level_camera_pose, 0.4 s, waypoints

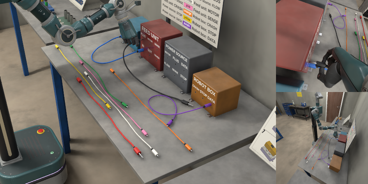R -16 891 1745, 21 92 33, 33 25 -91, 2, tips 17 36 106, 19 62 106, 6 45 63, -10 43 56, -22 42 51. Base. Camera 989, 0 57 82, 100 0 0
R496723686521592533533525409002t500500500i500500500m500500500r500500500l500500500 B500500500

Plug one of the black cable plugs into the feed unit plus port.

R496722686522592533533525409000t504522485i504478487m500499501
